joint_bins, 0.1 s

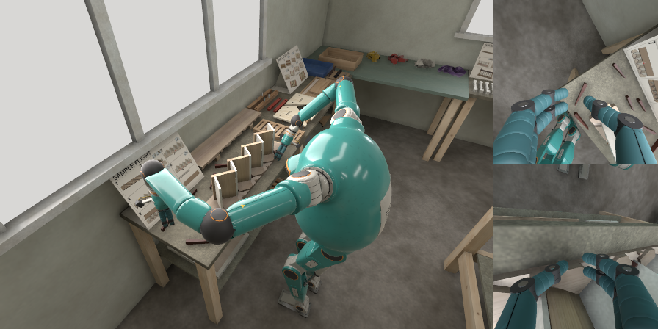R joints 65 94 -89 120 94 -25 -66, 375 -299 42, 22 43 -88, -18 90 39, 21, tips 0 -20 146, 12 18 146, -12 18 147. L joints 78 91 -58 88 -81 93 -20, 466 474 251, -1 1 -100, 80 -60 -1, 22, tips 0 20 145, 12 -19 146, -12 -19 146. Torso joints 462. Base. Camera -123 866 1064, 40 -65 -65, -86 -52 -1

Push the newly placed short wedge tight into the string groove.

127 128 130 123 137 127 118 43 128 128 128 128 128 128 128 128 128 128 128 128 128 128 128 128 45 128 128 128 128 128 128 128 128 128 128 128 128 128
